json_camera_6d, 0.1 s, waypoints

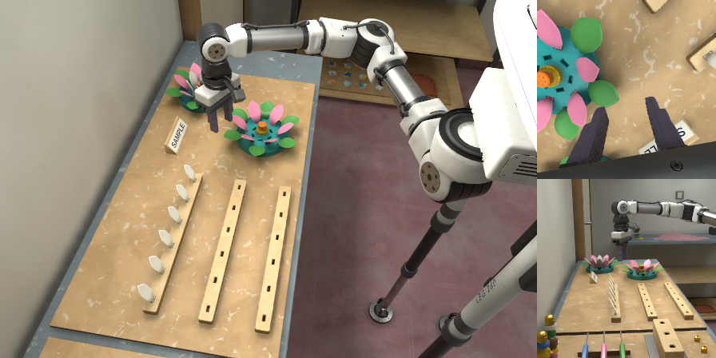R -120 -145 1065, -1 65 76, -61 59 -52, 43. Base. Camera 1652, 4 -64 -77
{"arm": {"position": [-0.120, -0.145, 1.065], "rotation": [0.791, 0.468, -0.394, -0.611, 0.595, -0.522], "gripper": 0.043}, "base": [0.000, 0.000, 0.000]}

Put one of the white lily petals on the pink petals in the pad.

{"arm": {"position": [-0.184, -0.075, 1.009], "rotation": [0.971, 0.170, -0.170, -0.240, 0.743, -0.624], "gripper": 0.043}, "base": [0.000, 0.000, 0.001]}
